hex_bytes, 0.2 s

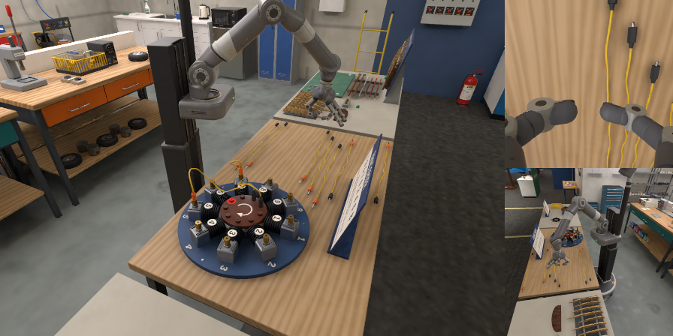R 348 657 1453, -6 100 2, 88 6 -48, 24, tips 0 -25 158, 30 125 157, 0 22 160, -30 125 157. Base. Camera 1644, 0 56 83, 100 0 0

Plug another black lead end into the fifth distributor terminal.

AA287691B78D7F97ADD88800800800800800800800800800800800800800800800
